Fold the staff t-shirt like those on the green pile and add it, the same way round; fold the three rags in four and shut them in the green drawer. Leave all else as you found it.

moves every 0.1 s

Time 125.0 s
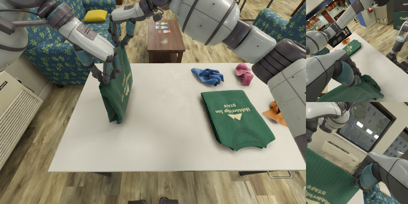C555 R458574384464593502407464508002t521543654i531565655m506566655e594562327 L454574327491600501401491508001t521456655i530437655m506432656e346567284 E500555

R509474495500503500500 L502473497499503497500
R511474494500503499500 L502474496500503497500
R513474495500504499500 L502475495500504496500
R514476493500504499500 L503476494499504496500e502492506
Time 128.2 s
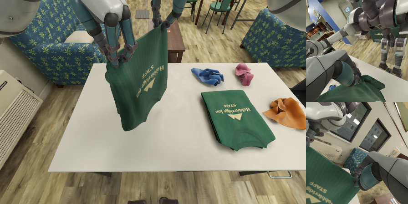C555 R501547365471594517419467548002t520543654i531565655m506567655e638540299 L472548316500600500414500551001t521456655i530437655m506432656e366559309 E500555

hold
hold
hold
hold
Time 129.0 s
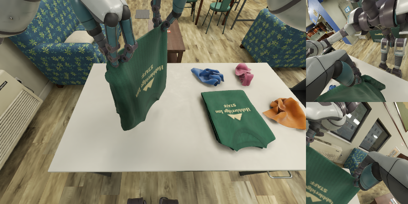C555 R501547365471594517419467548002t520543654i531565655m506567655e638540299 L472548316500600500414500551001t521456655i530437655m506432656e366559309 E500555

hold
hold
hold
hold
hold
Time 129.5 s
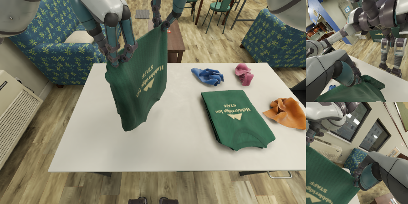C555 R501547365471594517419467548002t520543654i531565655m506567655e638540299 L472548316500600500414500551001t521456655i530437655m506432656e366559309 E500555

B500500497
B500499489
B500498479
B500497468
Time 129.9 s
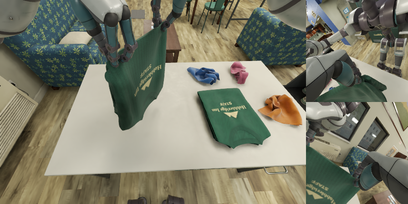C555 R501547365471594517419467548002t520543654i531565655m506567655e637540300 L472548316500600500414500551001t521456655i530437655m506432656e366559308 E500555

B500496459
B501495450
B501495443
B500494436
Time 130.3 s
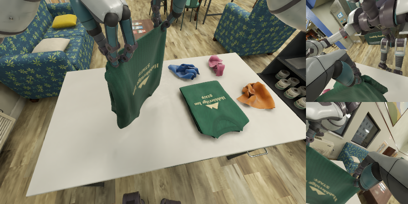C555 R501547365471594517419467548002t520543654i531565655m506567655e635540302 L472548316500600500414500551001t522456655i530437655m506433656e364559306 E500555

B500494430
B500493425
B500493421
B500493419
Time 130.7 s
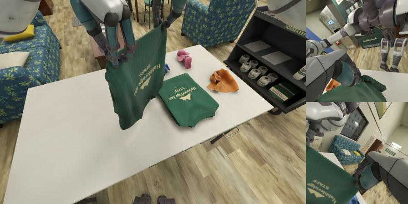C555 R501547365471594517419467548002t519543654i531565655m506567655e638540299 L472548316500600500414500551001t522456655i530437655m506433656e367559309 E500555

B501493419
B501493419
B500493421
L500499499 B500493424
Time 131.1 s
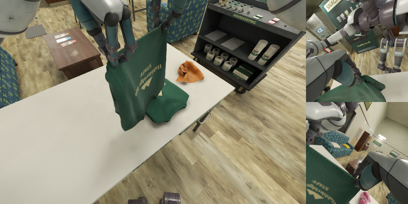C555 R501548365471594516419466548002t519543654i531565655m506567655e635540302 L472548316499600500414500551001t522456655i530437655m506433656e363559305 E500555

B500493428
R500499499 B501494434
B501494440
B500495448
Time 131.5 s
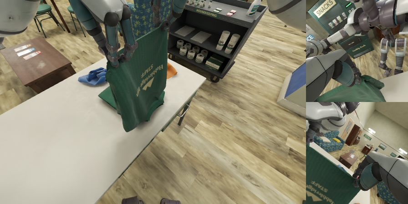C555 R501547365471594517419466548002t518543654i531564655m506567655e636540301 L472547316499600500414500551000t522456655i530437655m506433656e364559307 E500555

B500496456
B500497466
B500498475
B500499485
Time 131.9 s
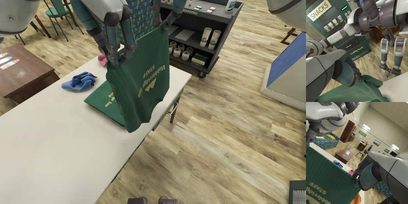C555 R501547365471594517419466548002t518543654i531564655m506567655e637540300 L472547316499600500414499551000t522456655i530437655m506433656e365559309 E500555

hold
hold
hold
hold
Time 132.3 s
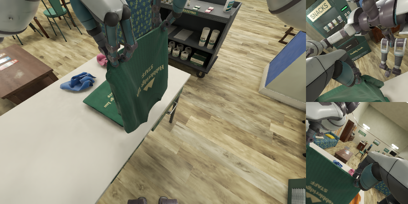C555 R501547365471594517419467548002t518543654i531564655m506567655e638540299 L472548316500600500414500551000t522456655i530437655m506433656e367559309 E500555

hold
hold
hold
hold
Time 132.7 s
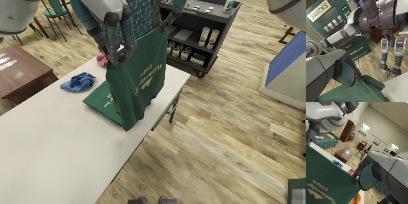C555 R501547365471594517419467548002t518543654i531564655m506567655e638540299 L472547316500600500414500551000t522456655i530437655m506433656e366559309 E500555

hold
hold
hold
hold
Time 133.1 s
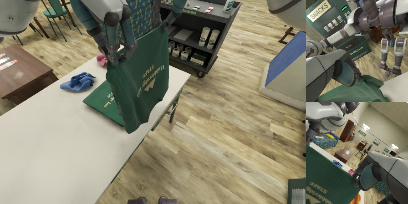C555 R501547365471594517419467548002t518543654i531564655m506567655e638540299 L472547316500600500414500551000t522456655i530437655m506433656e366559309 E500555

hold
hold
hold
hold
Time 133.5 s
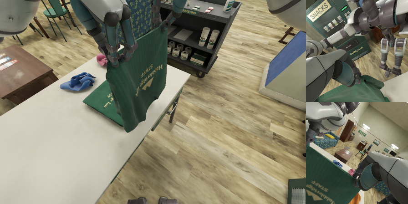C555 R501547365471594517419467548002t518543654i531564655m506567655e638540299 L472547316500600500414500551000t522456655i530437655m506433656e366559309 E500555

hold
hold
hold
hold
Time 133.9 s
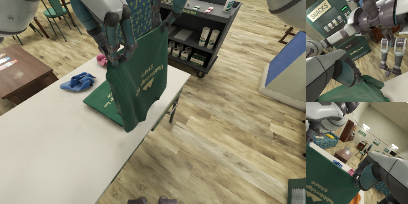C555 R501547365471594517419467548002t518543654i531564655m506567655e638540299 L472547316500600500414500551000t522456655i530437655m506433656e366559309 E500555

hold
hold
hold
hold
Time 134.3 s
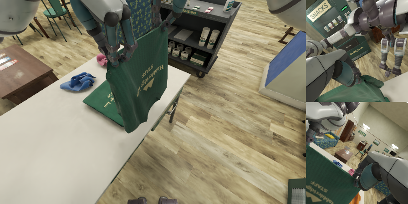C555 R501547365471594517419467548002t518543654i531564655m506567655e638540299 L472547316500600500414500551000t522456655i530437655m506433656e366559309 E500555

hold
hold
hold
hold
hold
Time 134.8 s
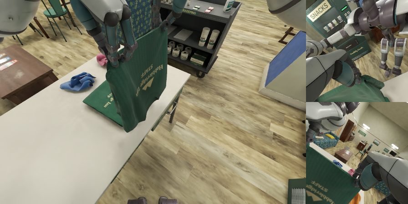C555 R501547365471594517419467548002t518543654i531564655m506567655e638540299 L472547316500600500414500551000t522456655i530437655m506433656e366559309 E500555

hold
hold
hold
hold
hold
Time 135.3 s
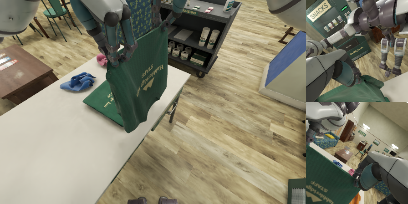C555 R501547365471594517419467548002t518543654i531564655m506567655e638540299 L472547316500600500414500551000t522456655i530437655m506433656e366559309 E500555

R499506498 L499506499
R497514497501500500500 L498514497
R496522497502500499500 L497521496
R495526498502500499500 L496525497500499499500
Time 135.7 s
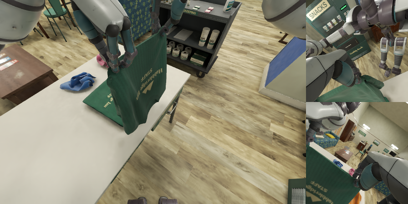C555 R500553365472594518419466547002t518543654i531564655m506567655e638543298 L471553315500600500414500550000t522456655i530437655m506433656e365563307 E500555

R493528500501500499500 L494528500
R491527504500500498500 L491528503500500500500
R488526506499500498500e490506510 L489526505
R487525508498500498500e489505511 L487525507
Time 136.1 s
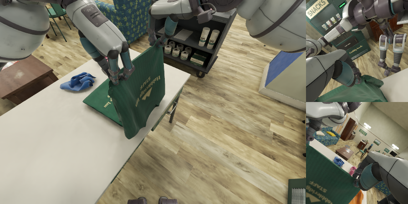C555 R496565366474595518418468547002t518543654i531564655m506567655e636547301 L468565316500600500413500550000t522456655i530437655m506433656e360570300 E500555

R486524508498500497500 L485524508
R485523508498500497500 L485523509500500499500
R484523509499500497500 L484523509499500499500
R483522510499500497500 L483522509499500499500
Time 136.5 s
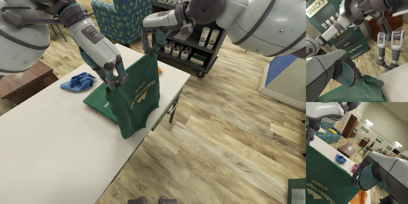C555 R490575369478596515417473548002t518543654i531564655m506567655e629550307 L462575320501600499413501550000t522456655i530437655m506433656e355575292 E500555

R482522511498500497500 L482521510i499516494e487504482
R482521510498500498500 L482521510500500499500e488503483
R481520511499500498500e481504515 L481520511e489503483
R481519511499500497500 L481519511
